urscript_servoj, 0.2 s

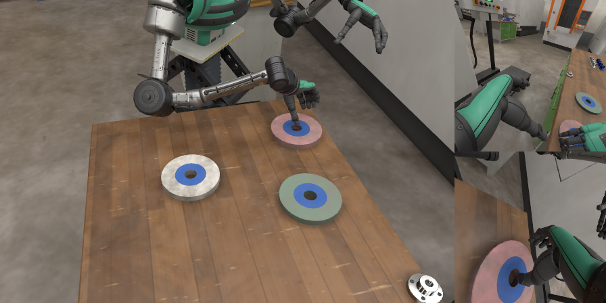R joints 15 40 -16 120 71 -76 -71, 424 -132 39, 36 9 -93, -14 99 4, 73, tips 15 3 124, 21 91 126, 4 91 125, -12 91 122, -28 92 108. L joints 27 21 -15 125 42 -73 52, 501 38 212, 7 -75 -66, -100 -1 -9, 96, tips 15 12 123, 21 -106 124, 4 -106 125, -13 -107 122, -28 -104 102. Torso joints 237. Camera 698 -986 678, -39 63 -67, 85 53 0
servoj([0.2577, 0.6937, -0.2726, 2.0971, 1.2457, -1.3193, -1.2426]) # right
rq_move(60) # right
set_thumb([0.015, 0.003, 0.124]) # right
set_index([0.021, 0.091, 0.126]) # right
set_middle([0.004, 0.091, 0.125]) # right
set_ring([-0.012, 0.091, 0.122]) # right
set_little([-0.028, 0.092, 0.108]) # right
servoj([0.4766, 0.3629, -0.2540, 2.1875, 0.7388, -1.2816, 0.9065]) # left
rq_move(0) # left
set_thumb([0.015, 0.012, 0.123]) # left
set_index([0.021, -0.106, 0.124]) # left
set_middle([0.004, -0.106, 0.125]) # left
set_ring([-0.013, -0.107, 0.122]) # left
set_little([-0.028, -0.104, 0.102]) # left
set_torso([0.237])

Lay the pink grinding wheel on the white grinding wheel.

servoj([0.2318, 0.6851, -0.2887, 2.0684, 1.2272, -1.2817, -1.2804]) # right
rq_move(61) # right
